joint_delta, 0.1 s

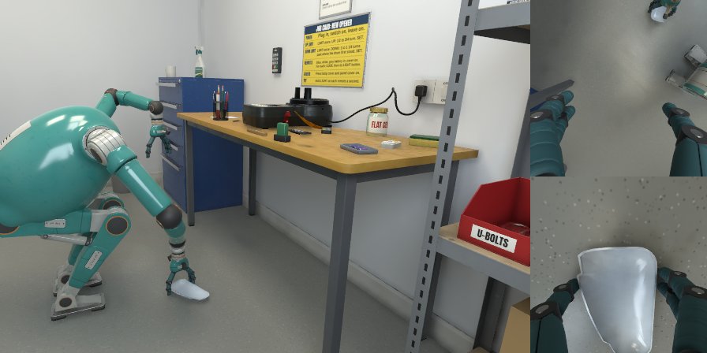R joints 75 42 -81 79 38 -52 54, 426 -157 23, 3 0 -100, 94 34 3, 109, tips 0 -63 147, 12 64 148, -12 64 147. L joints 23 123 37 129 115 -80 90, 451 262 572, 0 1 -100, -87 -50 -1, 124, tips 0 71 145, 12 -70 146, -12 -70 147. Torso joints 24. Base. Camera 42 -1562 936, 49 84 -26, 87 -50 3

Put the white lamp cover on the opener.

R498497500492499504498497t500499500i500499500m500499500 L500500500500500500500501t500500500i500500500m500500500 B500500500
